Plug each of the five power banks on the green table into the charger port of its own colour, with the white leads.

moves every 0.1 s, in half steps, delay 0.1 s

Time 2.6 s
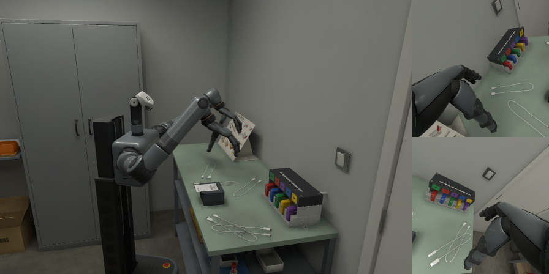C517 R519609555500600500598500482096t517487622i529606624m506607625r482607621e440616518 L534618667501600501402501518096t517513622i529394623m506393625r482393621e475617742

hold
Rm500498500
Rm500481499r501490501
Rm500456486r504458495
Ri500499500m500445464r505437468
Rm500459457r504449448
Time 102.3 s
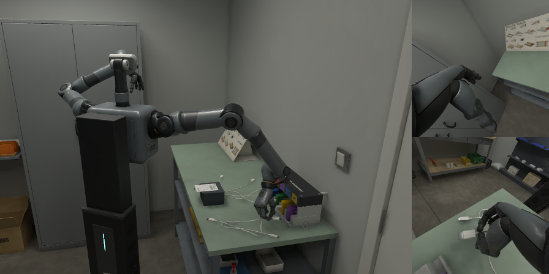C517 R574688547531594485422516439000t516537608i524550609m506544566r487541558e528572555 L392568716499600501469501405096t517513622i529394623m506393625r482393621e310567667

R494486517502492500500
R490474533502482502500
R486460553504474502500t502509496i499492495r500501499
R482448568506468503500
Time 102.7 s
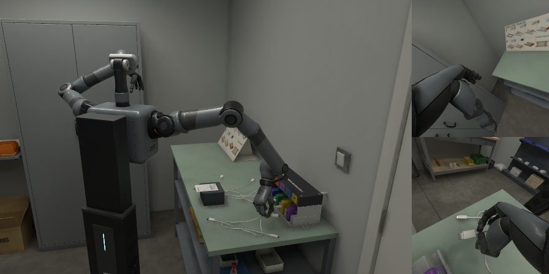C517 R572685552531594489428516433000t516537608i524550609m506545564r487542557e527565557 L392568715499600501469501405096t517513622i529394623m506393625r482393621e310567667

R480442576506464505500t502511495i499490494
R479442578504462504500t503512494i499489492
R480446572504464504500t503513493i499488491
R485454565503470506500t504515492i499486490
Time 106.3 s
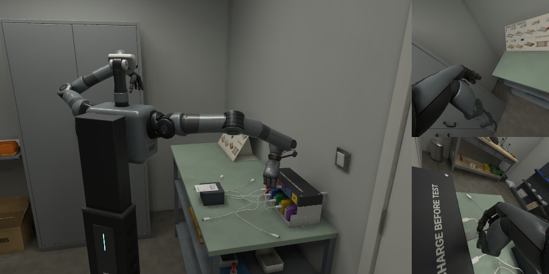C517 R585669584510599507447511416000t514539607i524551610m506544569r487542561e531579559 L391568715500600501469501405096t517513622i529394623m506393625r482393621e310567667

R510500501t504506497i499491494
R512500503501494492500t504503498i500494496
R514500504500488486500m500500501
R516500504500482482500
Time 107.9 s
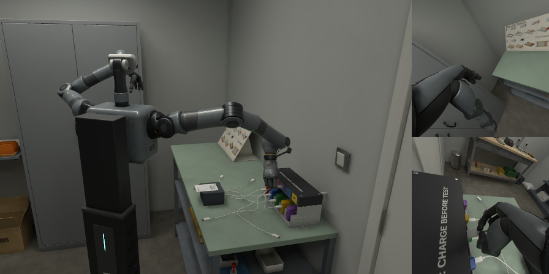C517 R587669585524597509462518409000t515539608i524552610m506544569r487541561e529570559 L391568716500600501469501405096t517513622i529394623m506393625r482393621e310567667

R502498500500498500500
Rt504510494i499488492m500501498
hold
Ri499488492r500500499
Rt504506496i500494494m500499501r500500501
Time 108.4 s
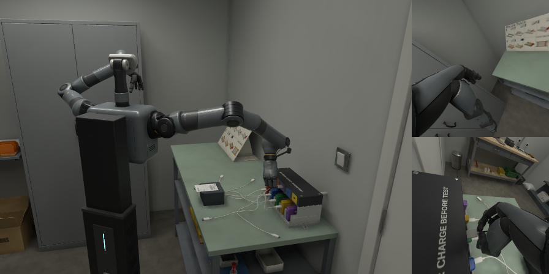C517 R587669585524597509463518409000t515538608i524551610m506545567r487542560e529570559 L391568716500600501469501405096t517513622i529394623m506393625r482393621e310567667

Rt503496500i501506498m500499505r500499504
Rt502490501i501514499m500499507r500498507
Rt502487502i501515500m500500506r500499505
Rt503487502i501510501r500500503
Rt503491500i500503500
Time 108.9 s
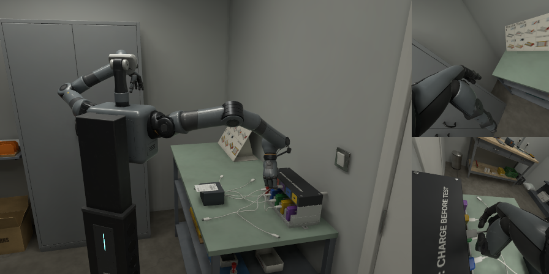C517 R587668585524597509463518409008t515530608i526565609m506543574r487540566e529570558 L391568716500600501469501405096t517513622i529394623m506393625r482393621e310567667

Rt502496499
Rt500501499
R490488499t499503499
R478476496t499503500
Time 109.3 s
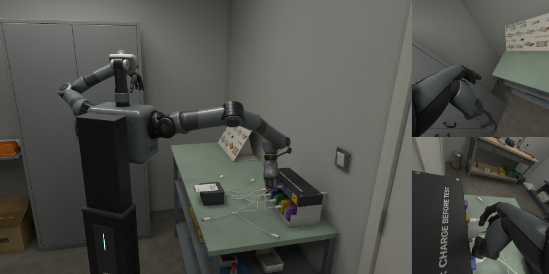C517 R587668585524597509463518409014t518525608i526566609m506544575r487540567e528568559 L392568716499600501469501405096t517513622i529394623m506393625r482393621e310567667

R470468483500504498500
R463470468498512498500
R466502444498524498500
R471542420496536498500
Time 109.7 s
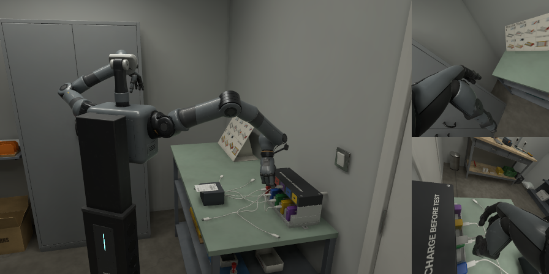C517 R581662580526596507458518411011t517527608i526566609m506544575r487540567e524556561 L391568716499600501469501405096t517513622i529394623m506393625r482393621e310567667

R476564407496540498500
R478566407494540495500
R476564407494542495500
R474562409494542497500
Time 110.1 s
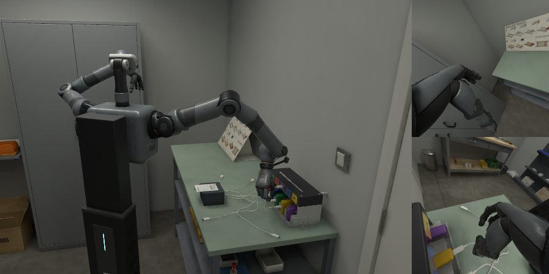C517 R576676560530595496434517427011t517527608i526566609m506544575r487540567e526561558 L392568715499600501469501405096t517513622i529394623m506393625r482393621e310567667

R475558413494540497500
R479554419494536497500
R483550436494528497500
R487546452496520500500
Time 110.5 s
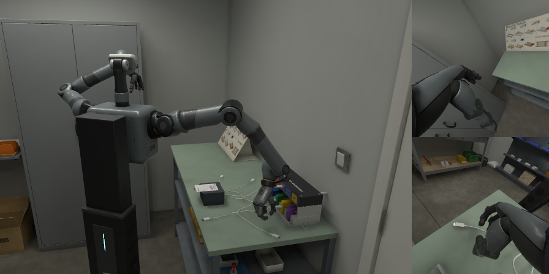C517 R571688541529594483416516448011t517527608i526566609m506544575r487540567e528571554 L391568716500600501469501405096t517513622i529394623m506393625r482393621e310567667

R493538473498512500500
R497528490
R498514500
R498504502500500500500
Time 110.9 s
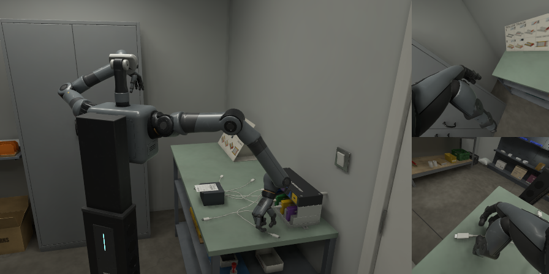C517 R570696536527594480412515454011t517527608i526566609m506544575r487540567e528577552 L392568716500600501469501405096t517513622i529394623m506393625r482393621e310567667

hold
hold
R509510493500502500500
R516522486500504500500
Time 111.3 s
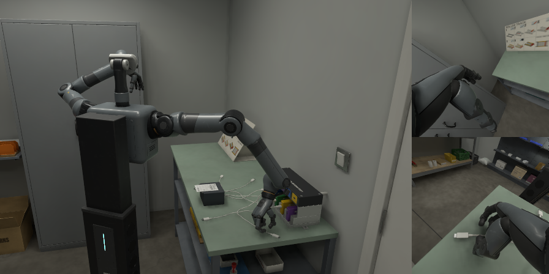C517 R570696535527594479412515455011t517527608i526566609m506544575r487540567e528579552 L391568716500600501469501405096t517513622i529394623m506393625r482393621e310567667

R511526489
R505522494
R502514498
R500506502i500500501
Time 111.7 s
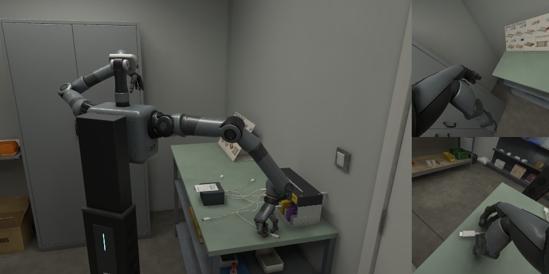C517 R572700534527594479412515456011t517527608i526565607m506544575r487540567e529584550 L391568716500600501469501405096t517513622i529394623m506393625r482393621e310567667

Ri500501502
hold
Rt500502500i500499502
Rt500505500i500497501
